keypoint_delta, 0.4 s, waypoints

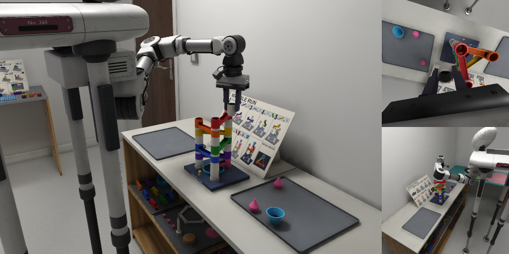R 146 339 1099, 0 100 0, -85 0 53, 32. Base. Camera 662, -1 35 94, 100 2 0

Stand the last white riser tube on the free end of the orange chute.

R411475579496500501504499496 B500500500
